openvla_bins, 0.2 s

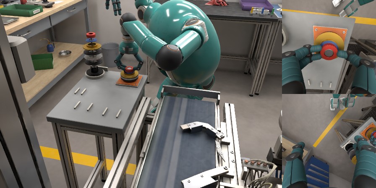R -156 -460 1339, 0 85 53, 47 47 -75, 126, tips 0 -75 146, 12 74 147, -12 74 147. L -56 -116 1187, -1 85 53, 98 11 -17, 34, tips 0 27 130, 12 -24 131, -12 -24 131. Base. Camera 597, 0 -85 -53

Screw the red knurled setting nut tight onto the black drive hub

128 128 128 128 128 128 255 128 128 128 128 128 128 128 128 128 128 128 128 127 131 128 39 128 128 128 128 128 128 128 128 128 128 128 128
